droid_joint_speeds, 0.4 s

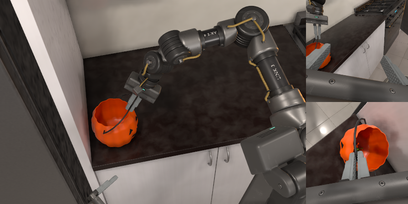R joints 120 39 -113 100 -49 15 -132, 616 -190 192, 34 42 -84, 85 25 47, 5. L joints 62 51 -31 134 -53 24 -113, 391 106 272, -4 -96 -29, -89 16 -42, 110. Torso joints 715. Camera 52 378 1160, 40 -50 -77, -82 -57 -7

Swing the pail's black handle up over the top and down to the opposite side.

[-0.12, 0.08, -0.02, 0.16, 0.05, -0.15, 0.01, 0.94, 0.00, 0.00, 0.00, 0.00, 0.00, 0.00, 0.00, 0.00, 0.000]
